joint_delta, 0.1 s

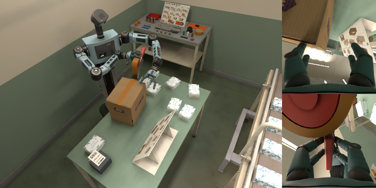R joints 70 -4 -95 116 -22 -76 -68, 358 240 377, 73 68 5, -27 36 -89, 15, tips 19 -16 130, 19 15 131, -19 15 130, -19 -16 130. L joints 86 54 -93 85 -49 39 51, 614 153 270, 40 -73 -55, 78 59 -22, 111, tips 18 63 131, 19 -64 131, -19 -63 131, -19 63 131. Torso joints 806. Base. Camera 1610 -413 1338, -62 31 -72, 50 86 -6

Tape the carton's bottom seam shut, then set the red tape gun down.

R507534498517497515500485t500527486i499455466m499458468r499544463 L499498490506478482494485t500500500i500526505m500500500r500500500 B500500500
